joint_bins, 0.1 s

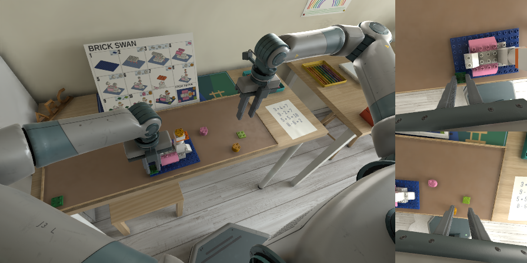R joints 99 42 -91 125 -82 90 95, 496 -180 152, 0 1 -100, -21 -98 -1, 38. L joints 104 42 -117 124 89 -69 72, 502 190 51, 0 0 -100, -14 -99 0, 25. Torso joints 579. Camera 167 268 713, 49 -36 -80, -50 -86 8

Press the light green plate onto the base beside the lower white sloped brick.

120 130 124 129 117 124 127 75 128 128 128 128 128 128 128 27 129
